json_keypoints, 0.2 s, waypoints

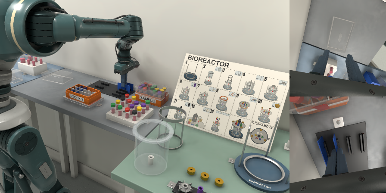R 538 -200 46, 0 0 -100, -100 0 0, 1. L 467 216 202, 0 0 -100, -99 -16 0, 40. Base. Camera -475 -871 578, 79 42 -44, 49 -87 5
{"right": {"points": [538.3, -199.9, 165.7, 548.7, -199.7, 45.7, 528.0, -199.7, 45.7]}, "left": {"points": [467.0, 216.1, 321.9, 437.6, 211.4, 201.9, 496.5, 221.0, 201.9]}, "base": [0.0, 0.0, 0.000]}

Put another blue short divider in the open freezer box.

{"right": {"points": [530.4, -196.5, 216.1, 541.0, -196.4, 96.2, 520.6, -196.4, 96.1]}, "left": {"points": [466.4, 215.9, 321.8, 437.0, 211.4, 201.8, 495.9, 220.5, 201.8]}, "base": [0.3, 0.3, 0.000]}
